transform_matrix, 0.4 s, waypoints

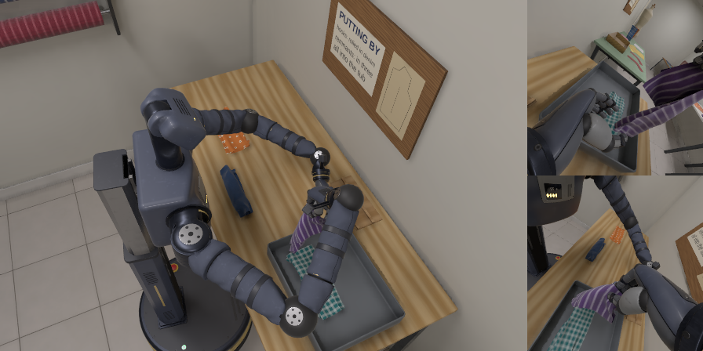R 429 -176 352, -7 -6 -100, -11 99 -5, 0, tips 20 48 121, 16 60 126, 4 48 122, -12 49 122, -27 51 109. L 478 -90 183, -74 -56 -36, -65 74 19, 46, tips 15 -17 124, 21 -78 125, 4 -78 125, -13 -78 122, -28 -80 109. Base. Camera 109 -787 1414, 16 59 -79, 97 -25 1
right matrix: -0.991 -0.111 -0.075 0.429 -0.107 0.992 -0.061 -0.176 0.081 -0.052 -0.995 0.352; gripper: 0.000; thumb: 0.020 0.048 0.121; index: 0.016 0.060 0.126; middle: 0.004 0.048 0.122; ring: -0.012 0.049 0.122; little: -0.027 0.051 0.109
left matrix: -0.162 -0.648 -0.745 0.478 -0.378 0.738 -0.560 -0.090 0.912 0.191 -0.364 0.183; gripper: 0.046; thumb: 0.015 -0.017 0.124; index: 0.021 -0.078 0.125; middle: 0.004 -0.078 0.125; ring: -0.013 -0.078 0.122; little: -0.028 -0.080 0.109
base: 0.000 0.000 0.000

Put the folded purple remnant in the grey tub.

right thumb: 0.020 0.072 0.108; index: 0.020 0.036 0.117; middle: 0.005 0.047 0.120
left matrix: -0.162 -0.649 -0.744 0.446 -0.377 0.737 -0.561 -0.114 0.912 0.190 -0.364 0.165; thumb: 0.015 -0.016 0.124
